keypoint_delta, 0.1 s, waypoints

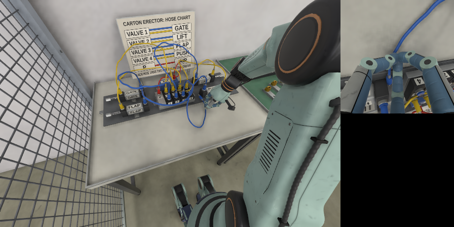R 205 520 441, -33 94 5, -93 -34 11, 0, tips 0 -4 145, 7 4 145, -5 4 147. Base. Head -17 53. Camera 553, 0 80 60, 100 0 0

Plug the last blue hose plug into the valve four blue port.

R500481500500500500500500500t500509494i489494492m516490489 B500500500 E501496
